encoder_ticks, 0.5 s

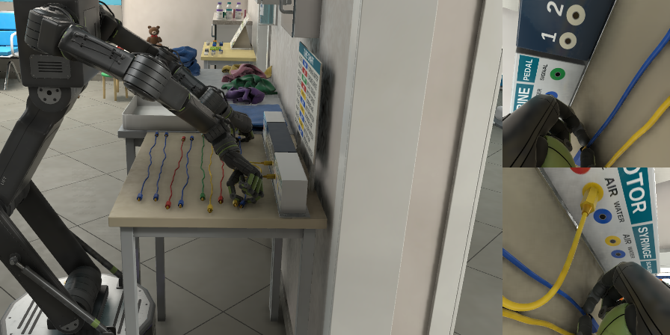R joints 75 33 -116 80 33 -77 79, 542 -323 0, -14 -53 -83, 96 -27 1, 0, tips 18 36 106, 19 54 107, 6 44 67, -9 40 59, -21 40 54. L joints 53 29 -83 83 11 -82 55, 552 232 0, -1 54 -84, -100 -2 0, 0, tips 18 -35 106, 19 -54 107, 7 -45 62, -10 -43 56, -22 -42 51. Torso joints 467. Base. Camera 469 -1667 597, 6 94 -34, 100 -5 3
2897,2426,732,2956,2421,1177,2941,0,18,36,106,19,54,107,6,44,67,-9,40,59,-21,40,54,2656,2382,1109,2987,2171,1119,2677,0,18,-35,106,19,-54,107,7,-45,62,-10,-43,56,-22,-42,51,467,0,0,2048

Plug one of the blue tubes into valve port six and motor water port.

2899,2427,730,2959,2419,1173,2938,0,19,41,103,20,48,104,7,45,63,-10,41,57,-21,41,52,2656,2384,1106,2991,2167,1116,2676,0,18,-41,103,20,-48,104,7,-44,63,-11,-43,56,-22,-42,51,467,0,0,2048
